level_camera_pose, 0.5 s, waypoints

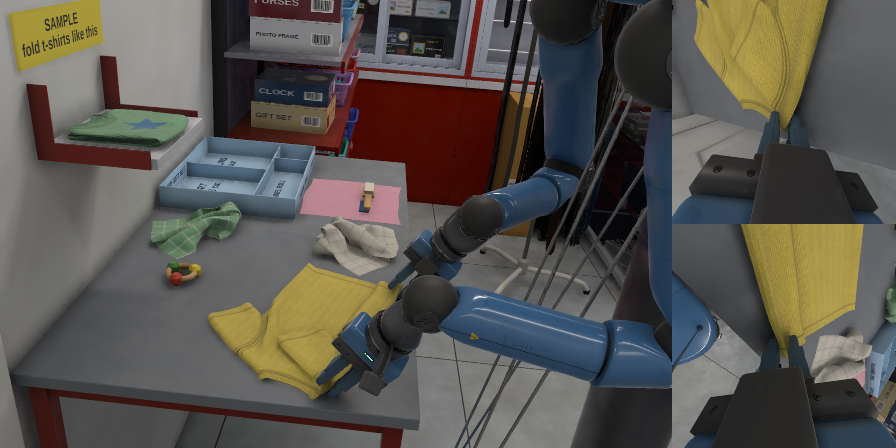R 165 599 984, -52 82 24, -74 -57 34, 16. L 34 601 703, -52 82 24, 74 58 -34, 16. Base. Camera 1443, 3 43 90, 100 -7 0
R541650496448582524426443534016 L509650426448582524574558466016 B500500500

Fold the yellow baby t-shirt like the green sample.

R542649496448582524425443534024 L509649426448582524574558466023
